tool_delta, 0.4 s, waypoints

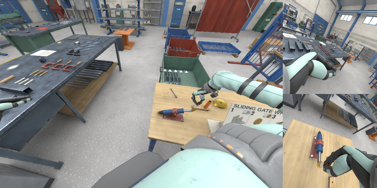R 366 476 377, 24 93 -29, -61 38 70, 5, tips 13 30 104, 20 43 104, 6 53 106. L -476 302 259, 50 31 81, 85 0 -53, 0, tips 12 -34 104, 20 -40 105, 5 -41 105. Base. Head -29 46. Camera 682, 0 72 69, 100 -1 0

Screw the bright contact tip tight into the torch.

R497498503500533583495t501509497i499498499m499492497 L501502500500500499500t500496499i499500500m500501499 B500500500 E500499
